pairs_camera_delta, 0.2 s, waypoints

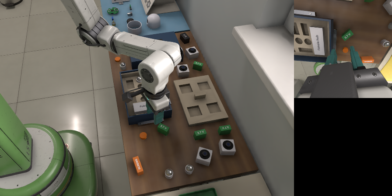R 26 58 884, 1 62 78, 47 69 -55, 40. Base. Camera 832, -2 -62 -78

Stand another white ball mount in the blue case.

position x=+20 y=+84 z=-54 rotation rx=-0.5 ry=-4.0 rz=-5.7 | base forward=+0 left=+0 turn_left=+0.0
